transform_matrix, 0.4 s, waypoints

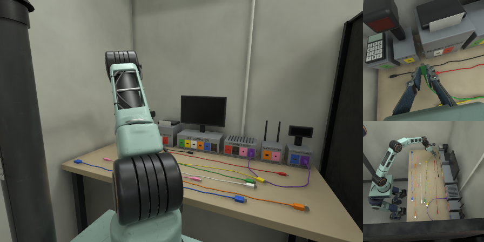R 643 417 92, 56 0 -83, 0 -100 0, 17. Base. Camera -218 -168 363, 91 37 -19, 38 -92 2
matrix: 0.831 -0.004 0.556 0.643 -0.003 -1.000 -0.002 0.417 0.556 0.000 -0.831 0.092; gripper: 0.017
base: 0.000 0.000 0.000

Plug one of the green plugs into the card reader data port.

matrix: 0.831 -0.004 0.556 0.642 -0.003 -1.000 -0.003 0.417 0.556 0.001 -0.831 0.092; gripper: 0.000
base: 0.000 0.034 0.000
